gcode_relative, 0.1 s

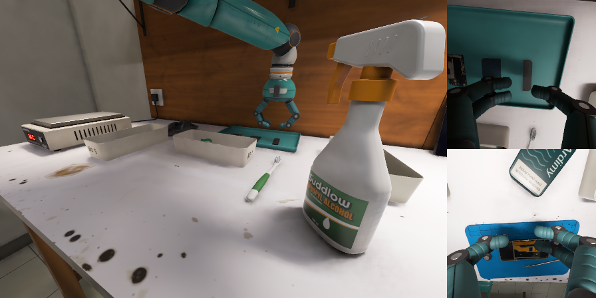R 488 -232 838, 1 -2 -100, 25 -97 3, 35, tips 0 -27 129, 12 26 130, -12 26 130. L 690 212 802, 11 5 -99, 16 -99 -3, 27, tips 0 23 130, 12 -21 131, -12 -21 131. Base. Head 34 21. Camera 169 52 925, 77 53 -35, 56 -83 0

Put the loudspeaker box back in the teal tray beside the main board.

T1 G91 G1 X0.0 Y0.0 Z0.0 A0.0 B0.0 C0.0 S35.5
T2 G91 G1 X-1.0 Y1.1 Z6.5 A0.0 B0.0 C0.0 S26.5
